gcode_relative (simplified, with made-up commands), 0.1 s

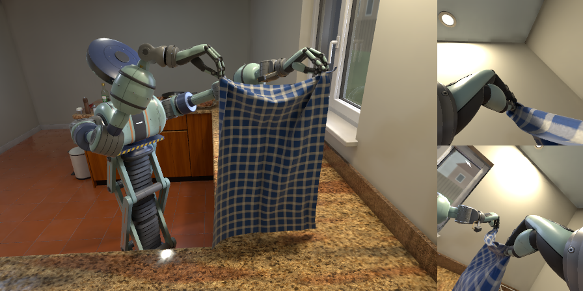R 648 9 647, 55 44 -71, 54 46 71, 0, tips 16 39 126, 20 52 126, 8 50 127, -12 47 121. L 874 246 644, 92 2 -38, -38 0 -93, 0, tips 14 -40 125, 23 -51 126, 4 -49 125, -13 -47 122. Camera 1242 -621 771, -64 66 -39, 73 68 -3

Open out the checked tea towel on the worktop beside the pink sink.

T2 G91 G1 X0.0 Y0.0 Z0.0 A0.0 B0.0 C0.0 S0.2
